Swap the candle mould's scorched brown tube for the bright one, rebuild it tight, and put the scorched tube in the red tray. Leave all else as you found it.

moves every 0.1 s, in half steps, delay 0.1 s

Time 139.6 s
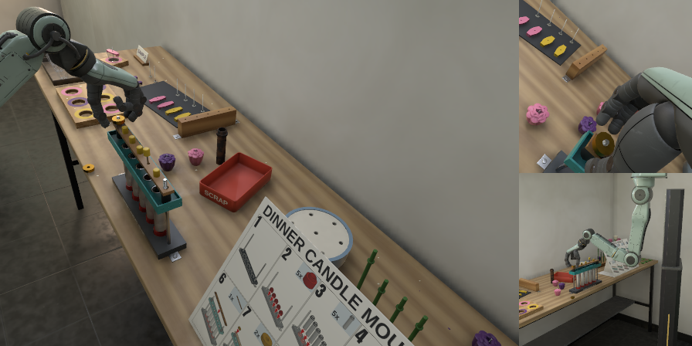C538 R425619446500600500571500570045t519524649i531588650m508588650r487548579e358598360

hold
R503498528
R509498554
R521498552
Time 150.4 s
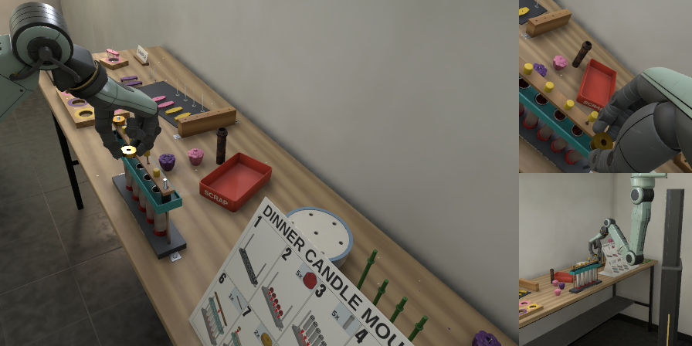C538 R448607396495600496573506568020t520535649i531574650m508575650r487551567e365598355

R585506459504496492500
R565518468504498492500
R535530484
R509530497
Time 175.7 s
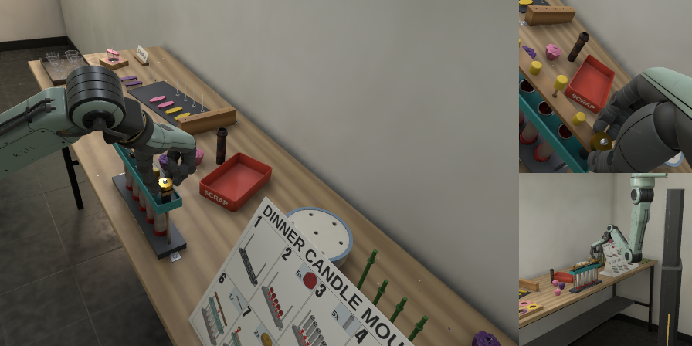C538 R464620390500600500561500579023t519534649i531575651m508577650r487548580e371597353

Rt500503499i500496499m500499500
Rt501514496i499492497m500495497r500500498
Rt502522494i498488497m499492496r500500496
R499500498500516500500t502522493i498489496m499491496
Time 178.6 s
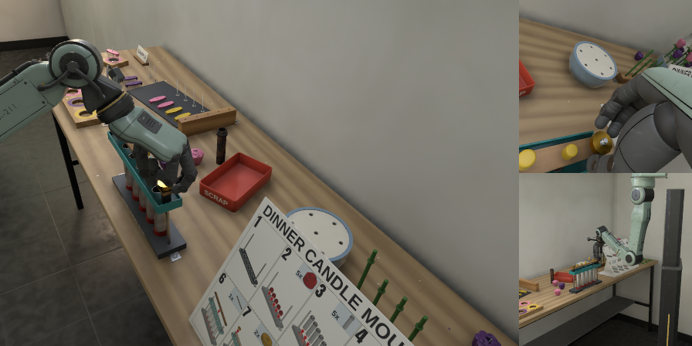C538 R464619390500600500599500486034t519529648i531583650m508582649r487549575e363598357

R490452527501484502500
R483456546499474503500
R480466559498468501500
R478478566501464502500
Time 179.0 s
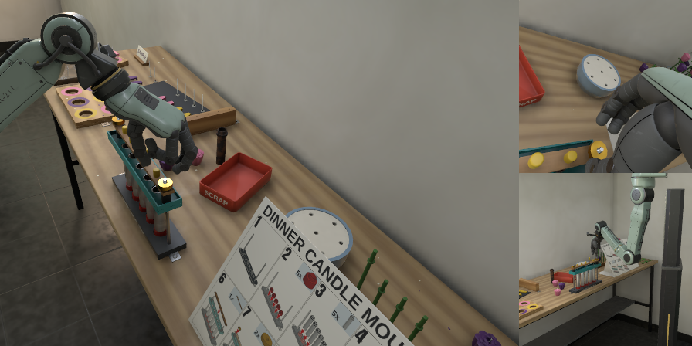C538 R462609396500600500600500497045t519524648i531588650m508588649r487548579e367597359

R476490569501462502500
R480502566502464499500
R485518556502470499500
R490530541502478499500
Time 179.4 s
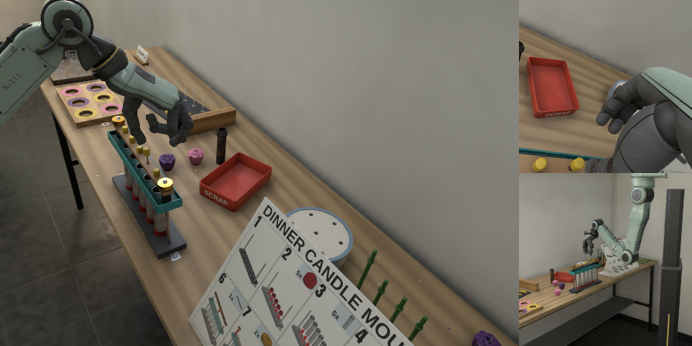C538 R457606410500600499597500524045t519524648i531588650m508588649r487548579e368597362

R496536520
R499532504
R501518496
R502504493
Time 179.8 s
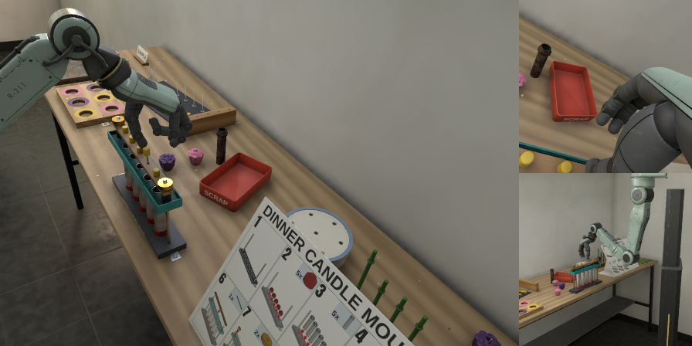C538 R456613416500600500594500534045t519524648i531588650m508588649r487548579e366597361

R503500495
R503500497
R503500497
R503500497
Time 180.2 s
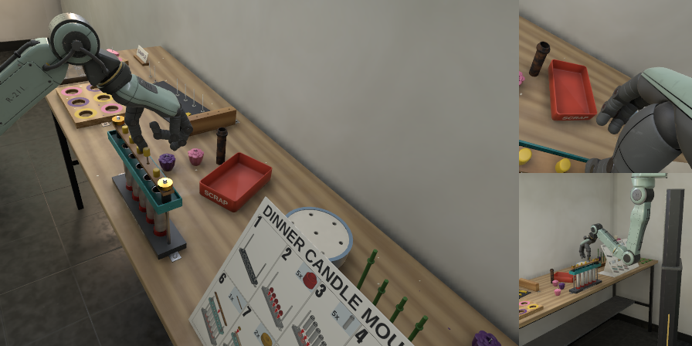C538 R456614415500600500594500534045t519524648i531588650m508588649r487548579e365597360

R503500495
R503498495
hold
hold
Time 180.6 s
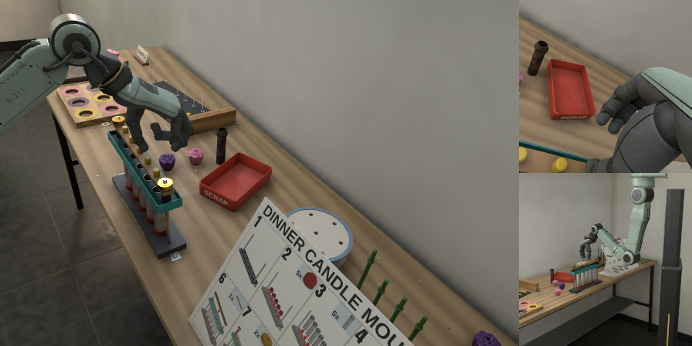C538 R457614414500600500594500533045t519524648i531588650m508588649r487548579e365597360

hold
R486492515500496500500
R469486533500492500500
R450484552500488500500
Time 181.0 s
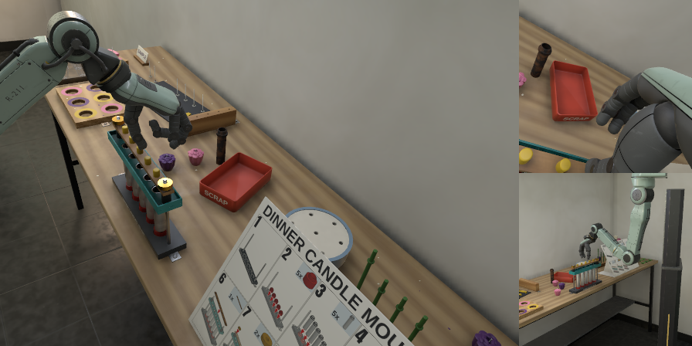C538 R455613416500600500594500535045t519524648i531588650m508588649r487548579e365597360

R435486566500484500500
R429494572500482500500
R429502572501482502500
R429506572501484502500
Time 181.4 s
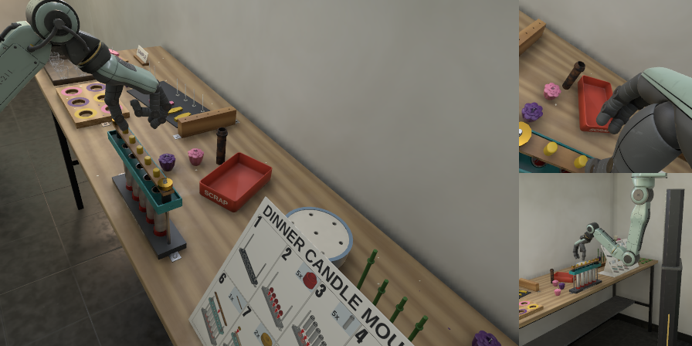C538 R440611431501600500589499546045t519524648i531588650m508588649r487548579e363598362

R432506569501484502500
R445504556501486502500
R461502540501490502500
R480500521
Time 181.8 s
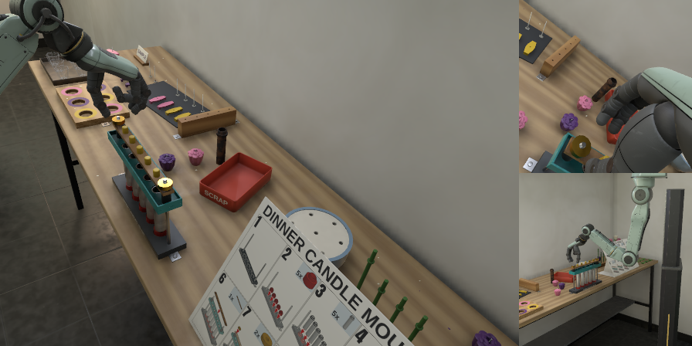C538 R427612444500600499583500556045t519524648i531588650m508588649r487548579e360598364

hold
hold
hold
R500504500500488500500
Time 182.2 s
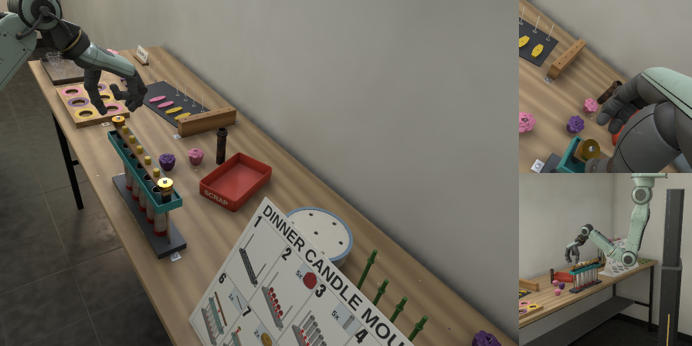C538 R425612446500600500582500557045t519524648i531588650m508588649r487548579e360597365

R500510500500476500500
R500516500500468500500
R500518500502464499500
R499518498502462499500
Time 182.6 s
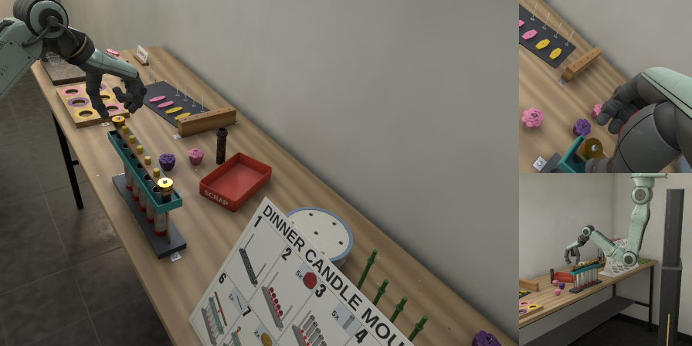C538 R425614446500600500570500572045t519524648i531588650m508588649r487548579e360598363

R499520498500464500500
R500522500500474500500
R501520502500482500500t500502500i500498500m500499500
R500514500500466500500t500505500i500495500m500496500
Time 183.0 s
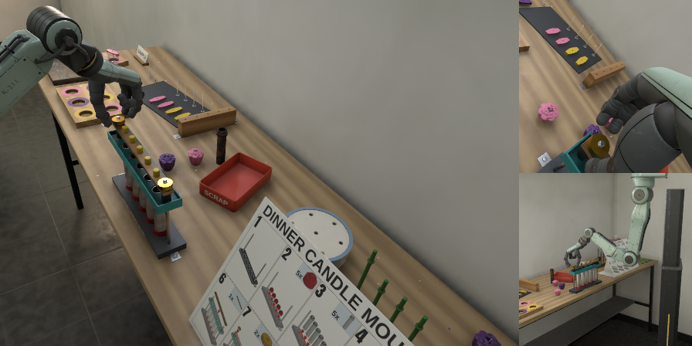C538 R425619446500600500551500586045t519524648i531588650m508588649r487548579e360598361

R502504499500444500500
R502500499501444502500i500496500m500496500
R502498499501468502500t501500500i500499500m500500501
R500500500500490500500t501508499i499496499m500497499r500500498
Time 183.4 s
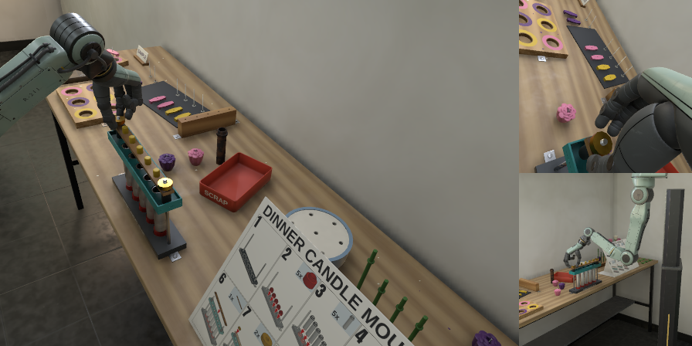C538 R426620446500600500518500598035t519529648i531583650m508584649r487548579e365597364

Rt500500501i500499500m500499500r500500501
Rt500502500i500497500m500496500r500500501
R500498500t500497501i500497501m500496501
Rt500498500i500496500m500496500
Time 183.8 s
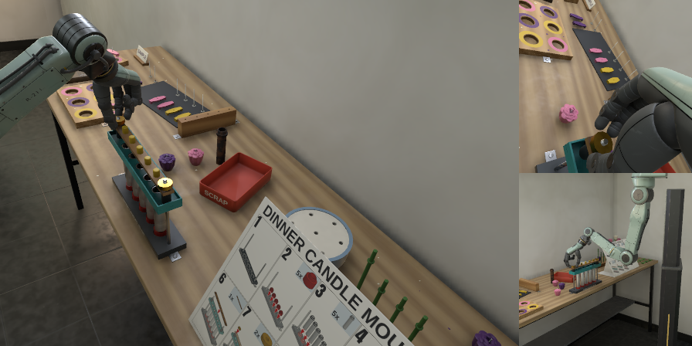C538 R425620446500600500516500599030t520531648i531580650m508581650r487548580e366597364

Ri500495500m500495500
Ri500494500m500495500
Ri500495500m500495500
Ri500497500m500495500
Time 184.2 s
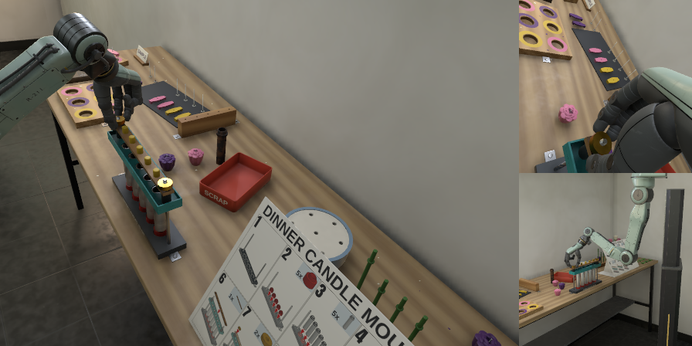C538 R425620446500600500516500599027t520529649i531574650m508575650r487548580e366597364

Rt500508499i500497499m500497499r500500499
Rt501517496i499493497m499494496r500500497
Rt502525493i498489495m499490494r500500496
R499500498500508500500t502525492i498487495m499488494r500500496
